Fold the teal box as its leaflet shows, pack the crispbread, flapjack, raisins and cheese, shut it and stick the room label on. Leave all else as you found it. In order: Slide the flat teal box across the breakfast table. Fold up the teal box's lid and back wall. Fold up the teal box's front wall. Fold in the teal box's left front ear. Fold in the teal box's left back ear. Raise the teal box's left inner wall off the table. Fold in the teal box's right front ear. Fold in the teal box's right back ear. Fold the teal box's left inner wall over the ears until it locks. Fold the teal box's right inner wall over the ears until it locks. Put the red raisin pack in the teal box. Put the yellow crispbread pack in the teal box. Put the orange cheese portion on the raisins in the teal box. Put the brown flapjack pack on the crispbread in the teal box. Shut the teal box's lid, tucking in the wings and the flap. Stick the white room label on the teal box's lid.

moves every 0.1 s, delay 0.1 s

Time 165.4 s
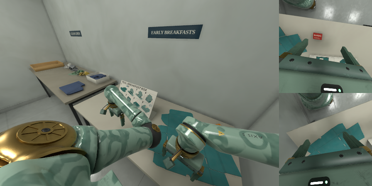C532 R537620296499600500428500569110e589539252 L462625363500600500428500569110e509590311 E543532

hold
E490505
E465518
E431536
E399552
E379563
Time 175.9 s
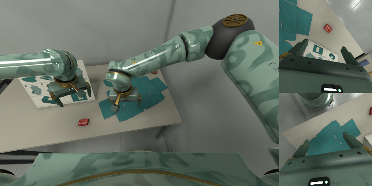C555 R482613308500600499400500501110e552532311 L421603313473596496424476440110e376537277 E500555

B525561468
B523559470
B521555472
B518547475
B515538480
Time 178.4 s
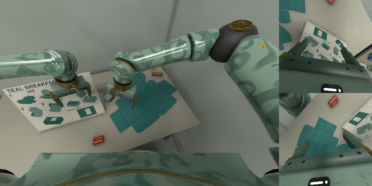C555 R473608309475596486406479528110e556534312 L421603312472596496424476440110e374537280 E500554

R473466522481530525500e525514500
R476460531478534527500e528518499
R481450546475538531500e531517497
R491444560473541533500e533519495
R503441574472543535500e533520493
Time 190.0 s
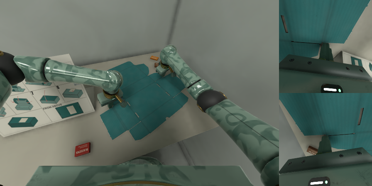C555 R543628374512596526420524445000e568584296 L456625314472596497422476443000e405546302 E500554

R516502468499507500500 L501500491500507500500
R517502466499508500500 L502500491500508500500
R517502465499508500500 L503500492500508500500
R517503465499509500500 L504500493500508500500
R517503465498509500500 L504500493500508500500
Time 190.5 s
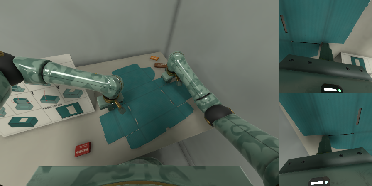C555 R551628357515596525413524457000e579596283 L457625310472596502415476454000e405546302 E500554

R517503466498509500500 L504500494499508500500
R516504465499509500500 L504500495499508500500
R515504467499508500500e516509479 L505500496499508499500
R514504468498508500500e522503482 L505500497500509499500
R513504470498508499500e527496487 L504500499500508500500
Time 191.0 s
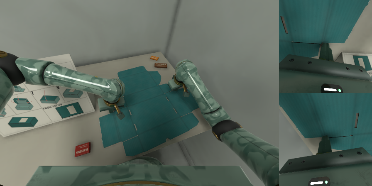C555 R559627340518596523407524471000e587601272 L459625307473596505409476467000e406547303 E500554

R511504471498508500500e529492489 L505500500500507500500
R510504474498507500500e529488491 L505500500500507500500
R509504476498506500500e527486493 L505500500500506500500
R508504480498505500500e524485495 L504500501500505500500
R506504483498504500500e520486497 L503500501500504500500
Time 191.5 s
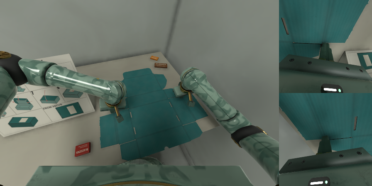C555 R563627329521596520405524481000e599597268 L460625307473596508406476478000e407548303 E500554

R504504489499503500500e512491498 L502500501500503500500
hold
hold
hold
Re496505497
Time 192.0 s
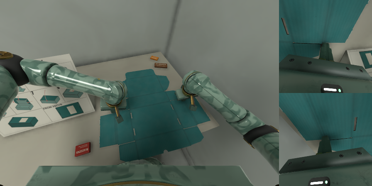C555 R565627324521596519404524486000e605593267 L461625308474596509405475482000e408548303 E500554

Re489513494
Re483519491
Re483519491
hold
hold
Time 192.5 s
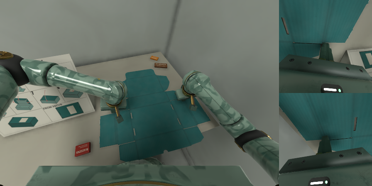C555 R565627324521596518404524485000e599599265 L461625308474596509405476482000e408548303 E500554

R500500499499500500500 L500497501500501500500
R496483500498498502500e515478517 L499481505499508500500
R490466502496496503540e525454533 L497465511498516500500
R475463502495495504540e517446542 L493465522498519500500
R460472501494495505540e499454543 L490475532498520500500
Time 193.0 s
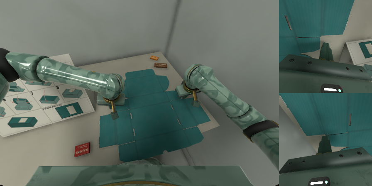C555 R562619325518597516404521481013e604590271 L460616311475596512403475497000e405544303 E500555

R451480502494495505540e486464541 L488483541497520501500
R449482503494496505540 L487483546498520501500
R448483503494496505500e471477534 L487482547498521500500
R448483502495495505500e468479530 L486483546498521500500
R448482503495495505500e465483526 L486483546499520501500
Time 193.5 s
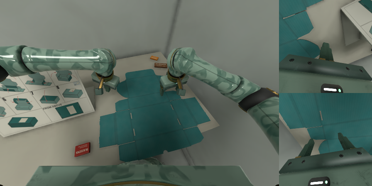C555 R535608327509599507405510472080e594570294 L454605335480597515410476536000e398542299 E500554

R449483503495495505500e462488523 L486483547499520501500
R448483503495495506500e459490520 L487483548499521500500
R452484503495496505500e461491515 L488485544498519500500
R469489501497497503500 L492489527499512500500
R488495500
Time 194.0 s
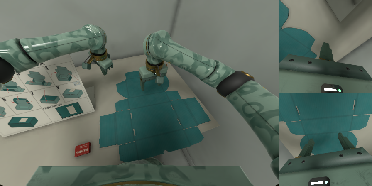C555 R512601329501600499406501465080e578565303 L448598356485597517425477563000e400543300 E500554

hold
hold
L500500500
hold
B497498496
B488491486
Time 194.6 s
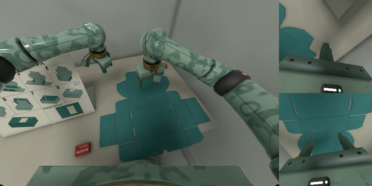C555 R511600329501600499407500464080e575564303 L447598357485597518427477564000e401543300 E500554

B475483474
L503497497501500501500 B465476464
B462474460
B465475462
B474482472
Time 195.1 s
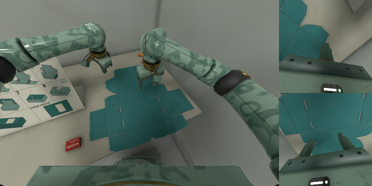C555 R510600329500600499407500464080e577564302 L447597357484597518427476564000e402543300 E500555

R498501501500500500500 B486490484
hold
hold
hold
hold
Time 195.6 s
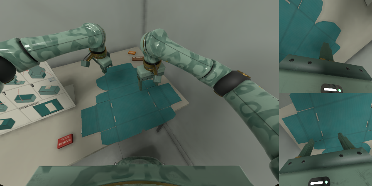C555 R511601329500600499407500464080e575564303 L447598357485597518427476564000e401543300 E500554

hold
hold
R497511493 L487509510
R494522486 L474518520
R492529482 L467525525
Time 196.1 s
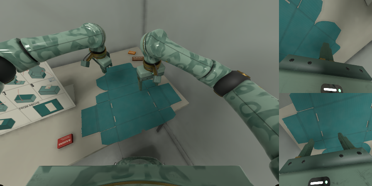C555 R510603327500600499407500464080e575568303 L444600360484597518427476564000e400546300 E500554

R493528483e497526490 L467525525
R494528484501500501500 L467524525
R494527485 L468523524
R495523489 L473524521
R497520493 L478525517
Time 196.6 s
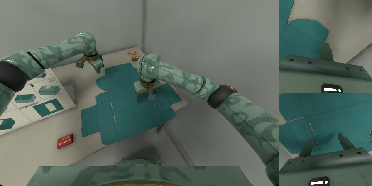C555 R507617320500600500407500464080e574578298 L429611372485597517427477564000e401552299 E500554

R499518497 L488525510
R500516499 L495523503
R500509500 L499514500
L500505500
hold
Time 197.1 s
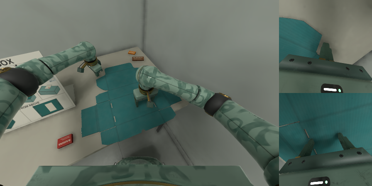C555 R506625318500600500407500464080e573584294 L423623376485597518427477564000e404559300 E500554

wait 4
R501499499 L501499499
hold
hold
hold
R500501499
R500504499
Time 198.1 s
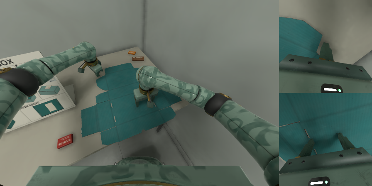C555 R506625318500600500407500464080e573584294 L423623376485597518427477564000e404559300 E500554

R500506500
R499507500
R500505499
R500503499
hold
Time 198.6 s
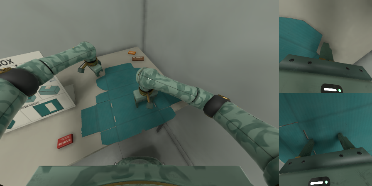C555 R506628318500600500407500464080e573586294 L423623376485597518427476564000e404559300 E500554

hold
R500503499 L500501500
R500505499 L501503500
R500507499 L501505500
R500509499 L500505500
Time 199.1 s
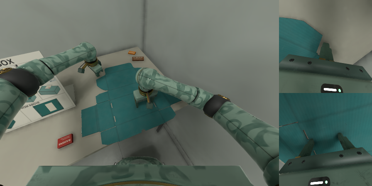C555 R506628318501600500407501464080e572586294 L423624377485597518427476564000e404559300 E500554

R500510499 L500506500
L500506501
R500511499 L500506501
L500501501
hold
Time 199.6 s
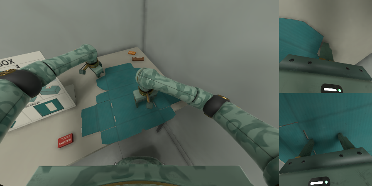C555 R506628319501600501407501464080e572586294 L423626377484597518427476564000e405560301 E500554

hold
hold
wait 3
L501500499
L502500498
L503500497
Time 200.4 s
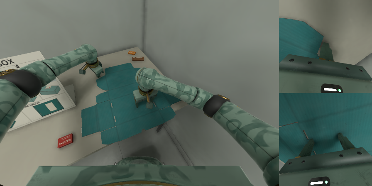C555 R506628319501600500407501464080e572586294 L424625376485597518427476564000e405560301 E500554

L503500498
L503500498
L503500497
L500500501
hold
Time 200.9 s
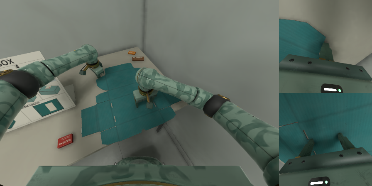C555 R506628318501600500407501463080e572586294 L425625375484597519427476564000e404560300 E500554

hold
hold
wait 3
L502500499
L503500498
L503500497
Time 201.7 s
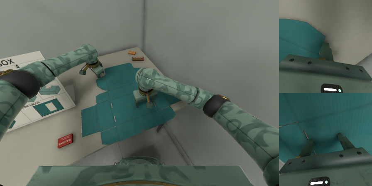C555 R506628318501600500407501463080e572586294 L425625375484597518427476564000e404560300 E500554

R500511499500501501500 L500501501
hold
hold
hold
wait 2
L502500499500500500500
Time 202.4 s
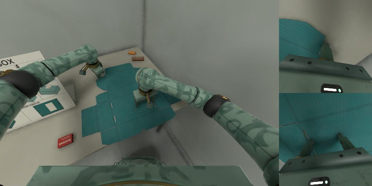C555 R506628318501600500407501463080e572586294 L425625375484597518427476564000e404560300 E500554

L504500498499500501500
L503497497496498505500
L503494497492496509500
L503490498489496512500
R500511500 L504487497488497512500
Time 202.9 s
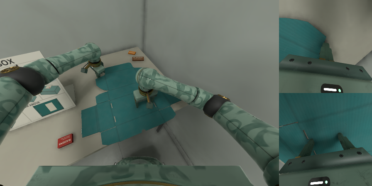C555 R506628318501600500407501463080e573586294 L425623374472596509427473563000e412558304 E500554

L504483496488500511500
L505481495488502510500
L506477494489505506500
L508475492491507500500
L509475490494510492500
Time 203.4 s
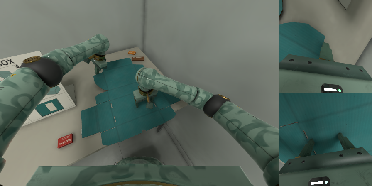C555 R506628318501600500407501463080e572586294 L425613372458591495434473570000e424554308 E500554

L510477489496512486500
L510479489498512483500
L511481487498511482500
L512482486497510481500
L513482485496510481500
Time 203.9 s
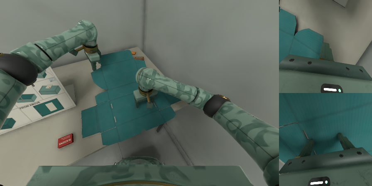C555 R506628318501600500407501464080e573586294 L428600366482598498446492584000e406549303 E500554

L514484485496509481500
L514487484495508480500
L514490483494507480500
R500511499501500501500 L515492482494506480500
R500510499506500503500 L516492480494506480500
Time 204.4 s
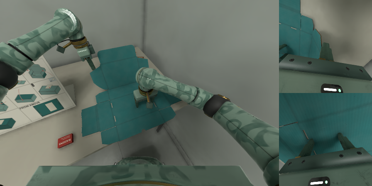C555 R506628319501600501407501464080e573586294 L434593358514599491459514590000e396549298 E500554

R500509499511500506500 L516491477495507482500
R501509499514500507500 L517489471496508484500
R501509499514500507500 L518486466497508487500
R501508498513500507500 L518484463499508491500
R501508498513500507500 L519485461501508494500
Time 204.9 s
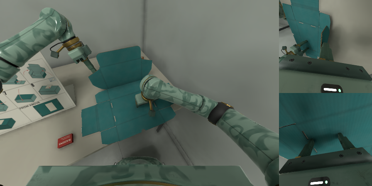C555 R506627319492597522407501464080e577591289 L441588344535592483476527593000e389551292 E500554

R501508498513500507500 L519488459502508495500
R501507498512500507500 L519491459503507496500
R501508498506500505500 L518496458504505498500
L518500458505503500500
L517505457505501501500
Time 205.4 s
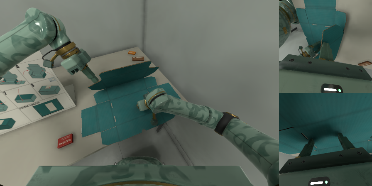C555 R507627318484589543407501464080e583597280 L452583320538591486488520597000e378551282 E500554

L516508460505499502500
L510506475
L505502490
L501501500499500500500
hold
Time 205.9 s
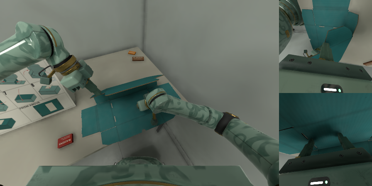C555 R507627318485589542407501464080e583597280 L456585309536593491486515598000e375552278 E500554

L500500502499499500500
L499497512494495499500
L498494523488491499500
L498494531485489499500
L499496535486490498500
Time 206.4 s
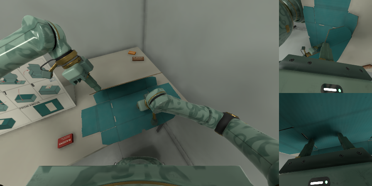C555 R507627318485589542407501464080e583597280 L455583317539591482477528593000e379550282 E500554

L499501542488494498500
L499508547491499497500
L500520546493500497500
L500533540495500497500
L500541534497500498500
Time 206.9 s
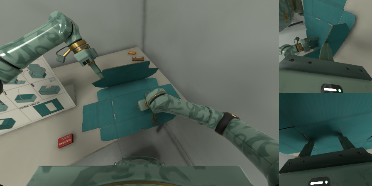C555 R507627319485589543406501465080e583597280 L453590338543584468475545586000e392553294 E500554

L499545529
L495555525500499501500
L494551520
L496545511
L498540504501500501500
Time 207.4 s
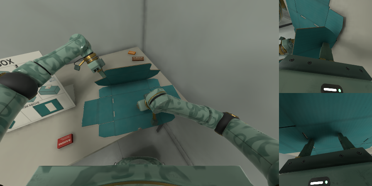C555 R507627318485589542406501465080e583597280 L452610349545583466476547585000e402561299 E500554

L502531495
L505518488
L507501484
L510490482
L515484480
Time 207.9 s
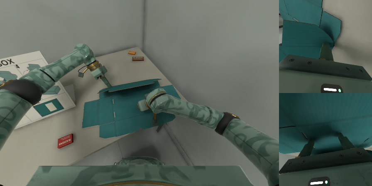C555 R507627318485590542407501464081e583597280 L453616345544584468475546585000e400566296 E500554

L521485478
L525488476502500499500
L528492475503499500500
L523498481502499499500
L517502489500500498500
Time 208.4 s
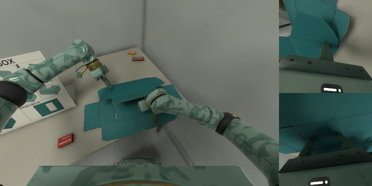C555 R508627318486589542406502465080e584597280 L459609336541587473473540587000e394564293 E500554

hold
R496508502498500502500
hold
hold
hold
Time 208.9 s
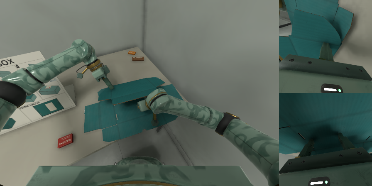C555 R507627318485589542406501465081e584597280 L460609335541587473473540588000e394564293 E500554

R497509502 L507507497
Re500500493 L507507497e503501498
R496509502e500496491 Le504498497
Re501491490 Le506497496
Re501488491 L507507496e507497495
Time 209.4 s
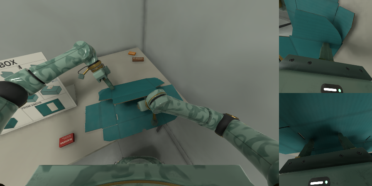C555 R507629319485589542406501465081e583598280 L460611337542587473473540588000e394565293 E500555

Re501486490 Le508496494
Re501484490 Le509494494
Re500482490 L505507497e510493494
R497509502e500482490 Le511492494
Re498481490 Le511491494
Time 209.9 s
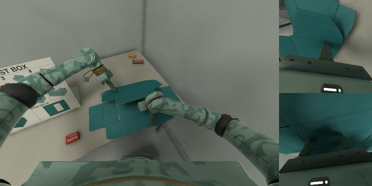C555 R507639323485589543406501465081e584600280 L461621340542586472474541587000e398570295 E500555

Re498481491 Le512491494
R497509501e497481491 Le512490494
R497509501e496481492 Le512490494
R497508501e496481492 Le513489495
Re496484493 L502504498e512490496
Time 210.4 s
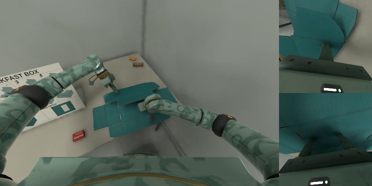C555 R507651328485589542406501465080e583601280 L461633345543586472474541587000e403575297 E500554

R497508501e496487495 Le510492496
Re497489496 Le508494497
hold
R498507501e498495498 L501503499e505497498
hold
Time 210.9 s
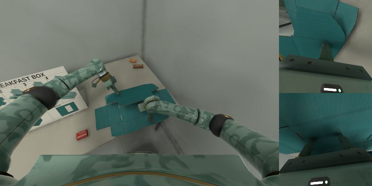C555 R507657330485589542406501465081e581601280 L461639347543586472474541587000e408577298 E500554

hold
R498507500
hold
hold
L509501492501500501500
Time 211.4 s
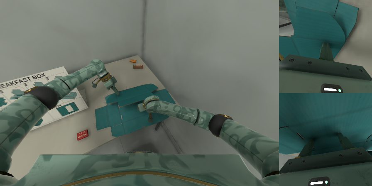C555 R507658330485590542406501465080e581601280 L461640347543586472474541587000e409577298 E500554

L516501485503500502500
L522502480505499502500
L524506478506499501500
L525510477505499500500
L524513477504499500500
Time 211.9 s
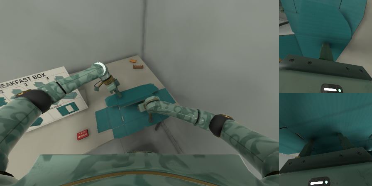C555 R508658330485589543407502464081e582601280 L468640340539590482470531590000e402578294 E500554

L521516479504499500500
L520519478503500500500
L517518482
L512515487
L493502499496501497500
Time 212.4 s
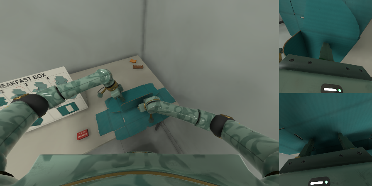C554 R508658331485589543407501464081e582601280 L472642335536593488469524592000e400580292 E500554

L472490510495501496500
L453484515496500497500
R498508501497500501500 L445483514497500498500
R498508501493500500500 L444486512499500500500
R499508500488500498500 L444491509501500501500
